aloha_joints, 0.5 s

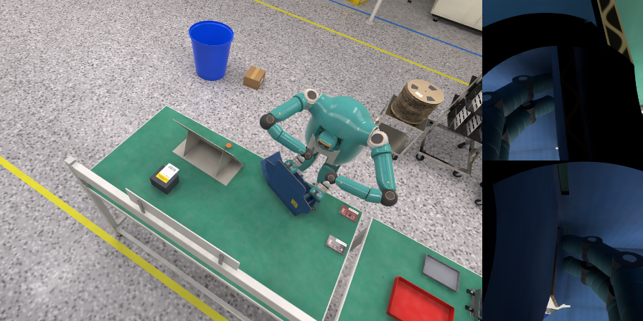R joints 96 38 -95 122 39 -104 32, 471 -105 32, 68 -29 -67, 29 95 -12, 0, tips 0 -11 146, 12 7 146, -12 6 146. L joints 72 58 -72 125 22 -75 -15, 528 137 29, 74 -8 -67, 22 97 13, 5, tips 0 8 145, 12 -15 146, -12 -13 145. Torso joints 456. Base. Camera 1404 208 1464, -50 -31 -81, -64 76 10
[1.248, 1.018, -1.252, 2.177, 0.377, -1.315, -0.255, 0.04, 0.000, 0.008, 0.145, 0.012, -0.015, 0.146, -0.012, -0.013, 0.145, 1.676, 0.667, -1.655, 2.130, 0.675, -1.818, 0.564, 0.00, 0.000, -0.011, 0.146, 0.012, 0.007, 0.146, -0.012, 0.006, 0.146, 0.456, 0.000, 0.000, 0.000]

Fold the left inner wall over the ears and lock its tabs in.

[1.197, 1.020, -1.272, 2.183, 0.249, -1.284, -0.215, 0.00, 0.000, -0.001, 0.141, 0.012, -0.009, 0.144, -0.012, -0.008, 0.143, 1.679, 0.668, -1.655, 2.124, 0.673, -1.818, 0.561, 0.28, 0.000, -0.028, 0.146, 0.012, 0.026, 0.147, -0.012, 0.026, 0.147, 0.455, 0.000, 0.000, 0.000]
